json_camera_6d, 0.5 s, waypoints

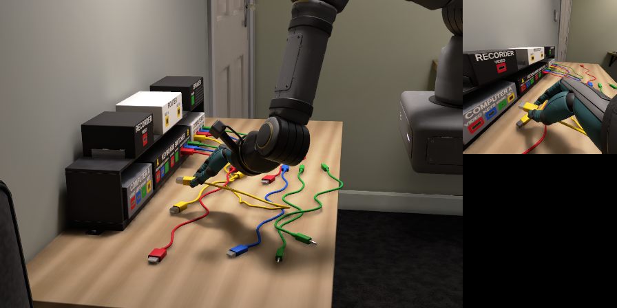R -58 43 1094, -73 60 34, 10 -39 91, 4, tips 14 27 105, 14 50 106, 6 37 53. Base. Camera 1165, -1 -96 -28
{"arm": {"position": [-0.058, 0.043, 1.094], "rotation": [-0.678, -0.700, -0.223, 0.105, -0.392, 0.914], "gripper": 0.004, "thumb": [0.014, 0.027, 0.105], "index": [0.014, 0.050, 0.106], "middle": [0.006, 0.037, 0.053]}, "base": [0.000, 0.000, 0.000]}

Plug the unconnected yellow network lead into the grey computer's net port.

{"arm": {"position": [-0.099, 0.053, 1.137], "rotation": [-0.666, -0.737, -0.113, 0.188, -0.312, 0.931], "gripper": 0.000, "thumb": [0.015, 0.039, 0.101], "index": [0.015, 0.038, 0.102], "middle": [0.006, 0.037, 0.054]}, "base": [0.000, 0.000, 0.000]}
